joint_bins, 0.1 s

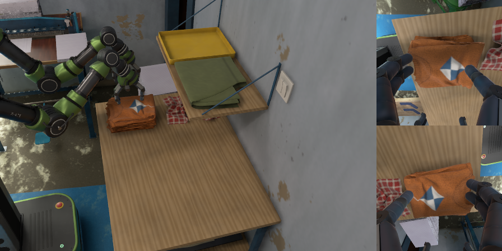R joints -33 34 87 154 88 32, 618 69 1054, 1 -4 -100, -99 11 -2, 88, tips 0 -53 146, 12 52 147, -12 52 147. L joints 4 25 102 13 -90 168, 632 235 1050, -3 -4 -100, 97 -23 -2, 87, tips 0 53 146, 12 -51 147, -12 -51 147. Torso joints 683. Base. Camera 450 -1131 2057, 26 67 -70, 95 -31 6

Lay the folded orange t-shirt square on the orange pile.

128 127 130 128 129 128 183 128 127 128 128 129 128 128 129 128 128 127 130 128 127 128 181 128 129 128 128 127 128 128 127 128 128 128 128 128
